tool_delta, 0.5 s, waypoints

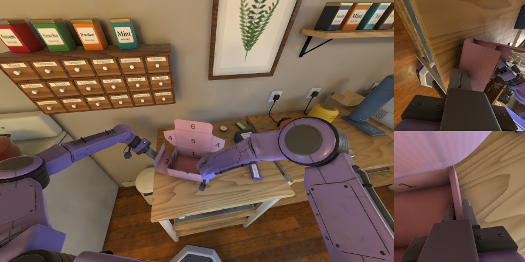R 69 639 381, 11 86 50, 98 -1 -20, 22. L -227 607 432, 67 73 -13, 72 -68 -15, 8. Base. Camera 663, 0 69 73, 100 0 0

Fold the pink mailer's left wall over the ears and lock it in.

R498500507500502500500 L502571530492500500550 B500500500
